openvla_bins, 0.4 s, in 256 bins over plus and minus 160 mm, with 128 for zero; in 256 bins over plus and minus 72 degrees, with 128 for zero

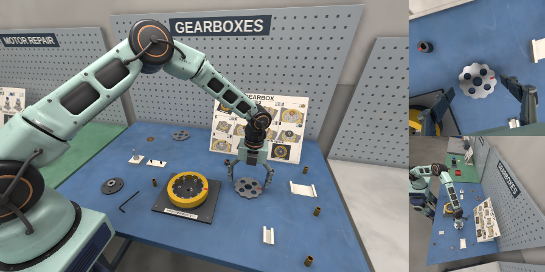R 170 178 722, 3 84 54, 96 12 -24, 120. Base. Camera 584, -3 -84 -54

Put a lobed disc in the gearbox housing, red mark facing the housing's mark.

129 139 135 128 128 128 222 128 128 128
